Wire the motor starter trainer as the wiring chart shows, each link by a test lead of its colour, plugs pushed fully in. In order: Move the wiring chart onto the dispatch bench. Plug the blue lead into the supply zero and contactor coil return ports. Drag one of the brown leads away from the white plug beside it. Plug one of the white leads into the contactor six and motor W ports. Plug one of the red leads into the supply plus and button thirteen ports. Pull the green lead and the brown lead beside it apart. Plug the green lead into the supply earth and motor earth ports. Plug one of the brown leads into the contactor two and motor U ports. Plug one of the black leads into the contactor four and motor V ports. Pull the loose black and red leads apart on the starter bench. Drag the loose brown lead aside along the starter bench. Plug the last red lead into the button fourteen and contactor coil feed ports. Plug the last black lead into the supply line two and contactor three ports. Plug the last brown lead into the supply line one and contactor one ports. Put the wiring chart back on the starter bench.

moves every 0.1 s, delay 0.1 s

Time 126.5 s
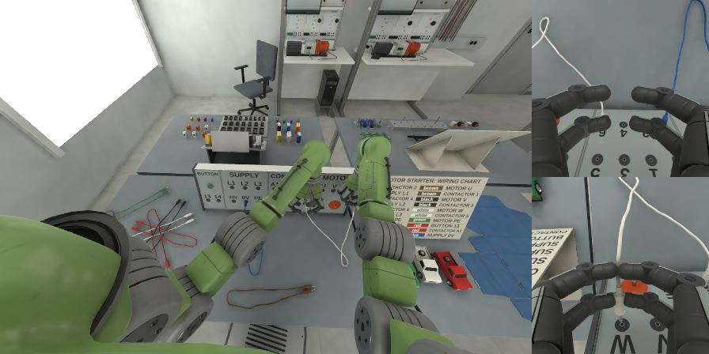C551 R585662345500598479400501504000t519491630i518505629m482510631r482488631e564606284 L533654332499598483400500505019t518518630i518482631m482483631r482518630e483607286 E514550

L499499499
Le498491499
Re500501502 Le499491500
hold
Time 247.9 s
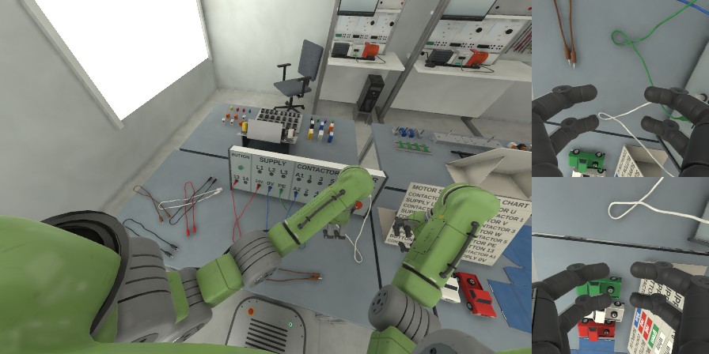C551 R615655302500600501513499599020t518482631i518518631m482517630r482483630e567621248 L554656317500600500505500600045t518531631i518469631m482469631r482531631e491612277 E514550

hold
hold
hold
R498499499 L498499499
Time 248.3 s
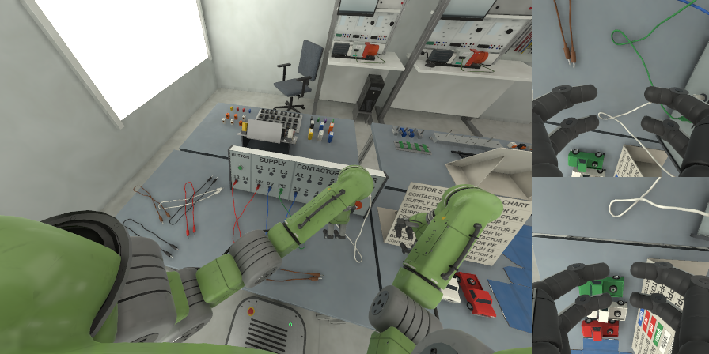C551 R616656301500600500514500599020t518482631i518518631m482517630r482483630e567621248 L553656317500600500505501600045t518531631i518469631m482469631r482531631e490612276 E514550

hold
R498499500 L498500500
L498500500
hold
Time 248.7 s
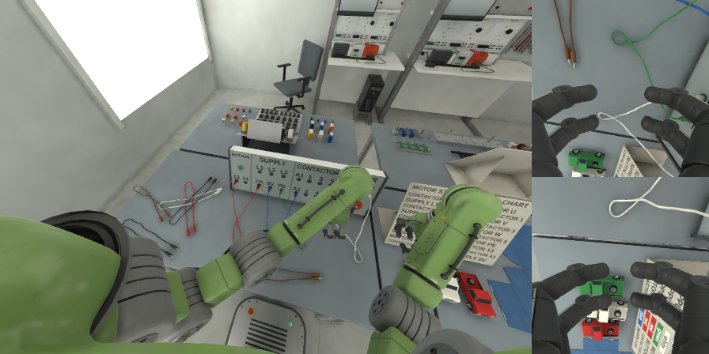C551 R616656302500600500514500599020t518482631i518518631m482517630r482483630e567621248 L553656317500600500505500600045t518531631i518469631m482469631r482531631e490612277 E514550

hold
B496501500
B485503500
B469506500
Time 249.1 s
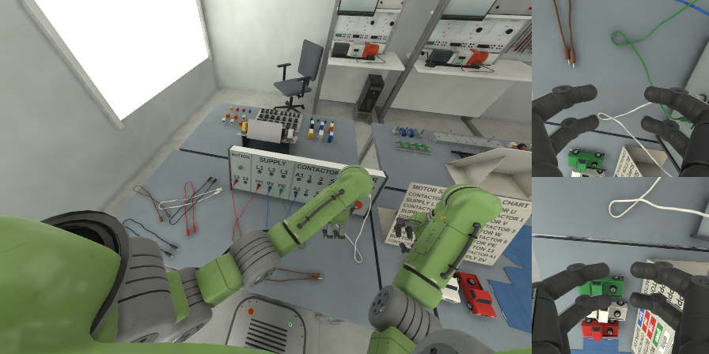C551 R615656301500600500514500599020t518482631i518518631m482517630r482483630e566621248 L553656317500600499504501600045t518531631i518469631m482469631r482531631e490612276 E514550

R496496494 B455508500
B447509499
B445510499
B450509500
